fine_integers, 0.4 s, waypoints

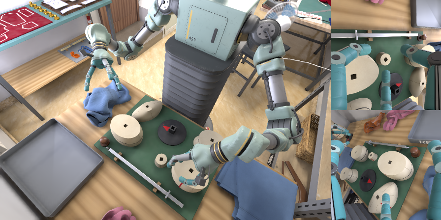R 484 -226 248, 57 70 -44, 3 -55 -83, 142, tips 0 -82 147, 71 41 147, -71 41 147. L 581 206 199, 41 -50 -77, 39 -66 64, 58, tips 0 37 146, 32 -18 146, -32 -18 146. Base. Camera 758 234 767, -50 -29 -82, -57 82 6
48380,-22618,24779,-20672,3179,-6609,14210,0,-8183,14668,7069,4080,14674,-7070,4080,14674,58050,20606,19894,23764,6951,3580,5787,0,3660,14641,3223,-1838,14636,-3221,-1842,14636,0,0,0

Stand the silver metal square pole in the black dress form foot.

50451,-21000,21761,-20832,6579,-4575,14210,0,-8180,14669,7068,4079,14675,-7068,4079,14675,59991,16056,15178,23436,13531,2414,5851,0,3684,14646,3250,-1881,14607,-3248,-1885,14608,4,1,-1
